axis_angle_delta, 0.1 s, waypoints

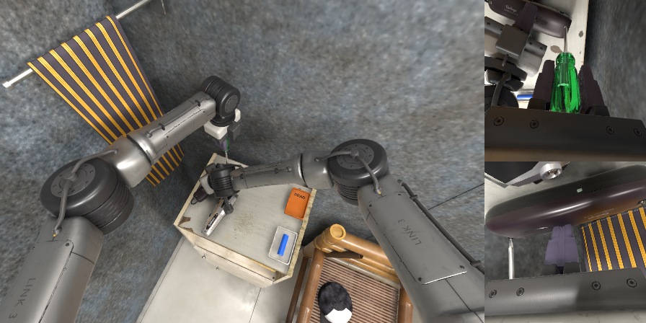R 591 30 53, 52 25 -82, -43 90 0, 0. L 631 -31 199, -1 0 -100, 69 -72 0, 28. Base. Head -10 60. Camera 226 -12 768, 49 -9 -87, -17 -98 0

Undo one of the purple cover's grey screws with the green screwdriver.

right position: -0.1 0.0 -0.4; rotation: 0.20 0.97 -0.15 0.1; gripper: 0.0
left position: -0.1 0.1 -0.5; rotation: 0.00 0.00 1.00 27.2; gripper: 0.0
base: 0.0 0.0 0.0
